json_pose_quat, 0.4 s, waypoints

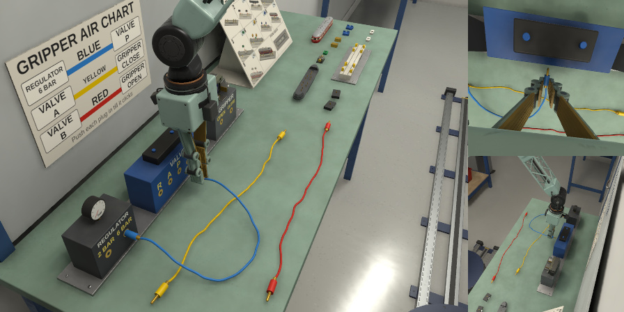R 661 -530 73, -4 5 -100, -78 -62 0, 13. Base. Camera 916 181 750, -34 -69 -64, -90 44 0
{"arm": {"position": [0.661, -0.530, 0.073], "rotation": [0.013, -0.901, 0.433, 0.031], "gripper": 0.013}, "base": [0.000, 0.000, 0.000]}

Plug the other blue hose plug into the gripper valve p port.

{"arm": {"position": [0.662, -0.531, 0.072], "rotation": [0.014, -0.900, 0.434, 0.032], "gripper": 0.000}}
